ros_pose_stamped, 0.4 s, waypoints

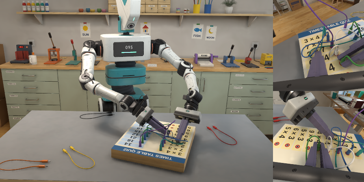R 673 72 71, 49 70 -52, 82 -57 0, 11. L 745 101 67, 53 -58 -62, -74 -68 0, 0. Base. Camera 1744 -385 660, -92 25 -30, 26 97 1
right_pose: {position: {x: 0.6734, y: 0.0723, z: 0.0710}, orientation: {x: -0.774, y: -0.404, z: -0.433, w: 0.225}}
right_gripper: {position: 0.0106}
left_pose: {position: {x: 0.7455, y: 0.1006, z: 0.0669}, orientation: {x: 0.824, y: -0.363, z: 0.398, w: 0.174}}
left_gripper: {position: 0.0000}
base: {forward: 0.0000, left: 0.0000, turn_left: 0.000}

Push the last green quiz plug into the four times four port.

right_pose: {position: {x: 0.6735, y: 0.0725, z: 0.0722}, orientation: {x: -0.779, y: -0.407, z: -0.423, w: 0.219}}
right_gripper: {position: 0.0003}
left_pose: {position: {x: 0.7469, y: 0.1010, z: 0.0649}, orientation: {x: 0.825, y: -0.363, z: 0.397, w: 0.174}}
base: {forward: 0.0001, left: 0.0000, turn_left: 0.000}
